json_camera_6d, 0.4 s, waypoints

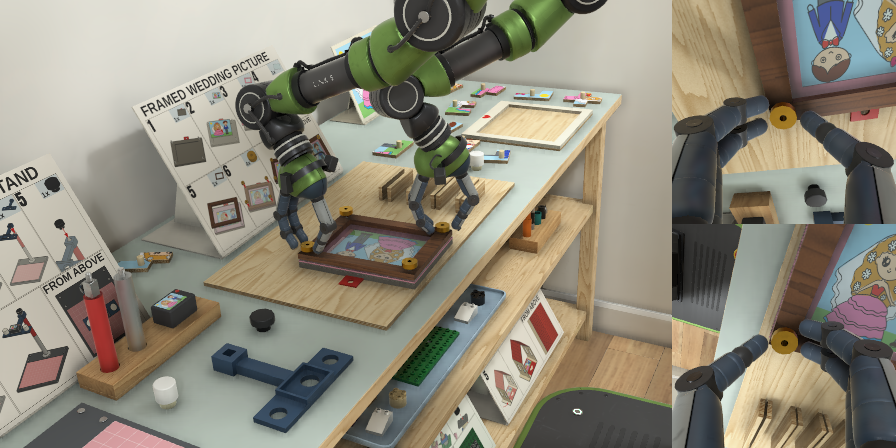R 180 -4 1417, 7 90 43, -100 3 8, 28, tips 0 -23 145, 12 22 147, -12 22 147. L -47 29 1391, 6 90 43, 73 26 -64, 29, tips 0 24 145, 12 -22 146, -12 -22 146. Base. Camera 684, -8 -90 -44
{"right": {"position": [0.180, -0.004, 1.417], "rotation": [-0.060, 0.433, -0.899, -0.996, 0.034, 0.083], "gripper": 0.028, "thumb": [0.000, -0.023, 0.145], "index": [0.012, 0.022, 0.147], "middle": [-0.012, 0.022, 0.147]}, "left": {"position": [-0.047, 0.029, 1.391], "rotation": [0.682, -0.353, 0.640, 0.728, 0.256, -0.635], "gripper": 0.029, "thumb": [0.000, 0.024, 0.145], "index": [0.012, -0.022, 0.146], "middle": [-0.012, -0.022, 0.146]}, "base": [0.000, 0.000, 0.000]}

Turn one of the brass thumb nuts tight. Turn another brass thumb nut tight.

{"right": {"position": [0.180, -0.005, 1.418], "rotation": [0.848, 0.174, -0.501, -0.525, 0.410, -0.746], "gripper": 0.028, "thumb": [0.000, -0.023, 0.145], "index": [0.012, 0.022, 0.147], "middle": [-0.012, 0.022, 0.147]}, "left": {"position": [-0.046, 0.027, 1.392], "rotation": [-0.315, -0.392, 0.864, 0.946, -0.201, 0.254], "gripper": 0.029, "thumb": [0.000, 0.024, 0.145], "index": [0.012, -0.022, 0.146], "middle": [-0.012, -0.022, 0.146]}, "base": [0.000, 0.000, 0.000]}
